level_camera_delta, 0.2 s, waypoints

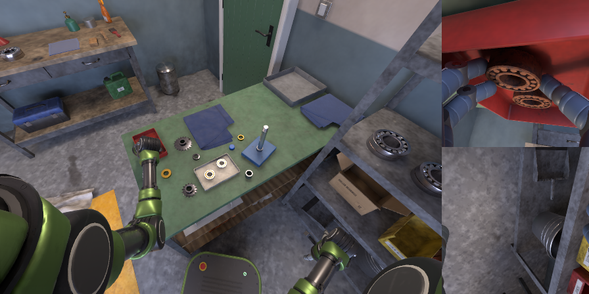R 433 920 120, 32 91 28, 69 -42 58, 126, tips 0 -75 146, 12 74 147, -12 74 147. L -369 797 565, -1 82 57, -98 10 -17, 42, tips 0 30 145, 12 -33 147, -12 -25 146. Base. Camera 1642, 0 81 59, 100 0 0

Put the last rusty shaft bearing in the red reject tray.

R501500500500499500500i500500500m500500500 L500498500500501500504t500503500i500498500m500497500 B500500500
